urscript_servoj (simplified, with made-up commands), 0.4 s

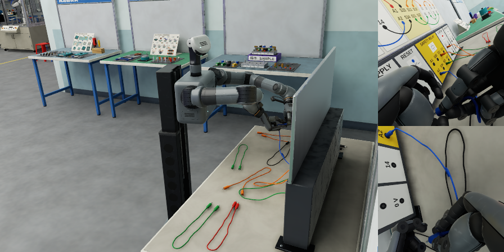R joints 95 34 -92 111 -138 81 76, 535 43 146, 95 31 -11, 3 -42 -91, 0, tips 16 36 123, 24 56 126, 6 42 122, -14 43 57. L joints 52 61 -51 109 107 -42 -28, 561 39 139, 0 -36 -93, -32 88 -35, 16, tips 17 -23 108, 26 -68 109, 6 -44 73, -13 -41 65. Torso joints 661. Base. Camera 614 -1816 921, -30 87 -39, 95 30 -6
right: servoj([1.6535, 0.5938, -1.6071, 1.9352, -2.4143, 1.4207, 1.3307])
right: rq_move(255)
right: set_thumb([0.016, 0.036, 0.123])
right: set_index([0.024, 0.056, 0.126])
right: set_middle([0.006, 0.042, 0.122])
right: set_ring([-0.014, 0.043, 0.057])
left: servoj([0.9033, 1.0684, -0.8881, 1.8975, 1.8712, -0.7321, -0.4839])
left: rq_move(211)
left: set_thumb([0.017, -0.023, 0.108])
left: set_index([0.026, -0.068, 0.109])
left: set_middle([0.006, -0.044, 0.073])
left: set_ring([-0.013, -0.041, 0.065])
set_torso([0.661])
set_base([0.000, 0.000, 0.0000])

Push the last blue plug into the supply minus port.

right: servoj([1.6507, 0.5933, -1.6106, 1.9280, -2.4148, 1.4194, 1.3274])
right: set_thumb([0.020, 0.065, 0.110])
right: set_index([0.022, 0.032, 0.117])
right: set_middle([0.006, 0.033, 0.116])
right: set_ring([-0.013, 0.042, 0.057])
left: servoj([0.9189, 1.1372, -0.8444, 1.8931, 1.9050, -0.8042, -0.4731])
left: rq_move(215)
left: set_thumb([0.017, -0.024, 0.107])
left: set_middle([0.006, -0.044, 0.075])
left: set_ring([-0.013, -0.041, 0.066])
set_base([0.000, 0.000, 0.0002])
